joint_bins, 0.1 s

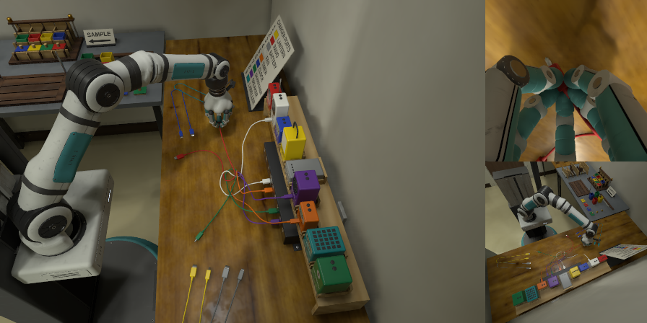R joints -41 39 77 0 64 133, 538 420 41, 0 0 -100, -3 -100 0, 8, tips 0 -18 144, 12 -6 149, 6 6 147, -6 6 147, -12 -5 149. Torso joints 470. Base. Camera 509 -465 906, 8 62 -78, 99 -12 1

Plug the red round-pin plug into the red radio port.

129 127 131 128 126 127 0 128 128 128 128 128 128 128 128 128 128 128 128 128 128 128 128 128 128 128
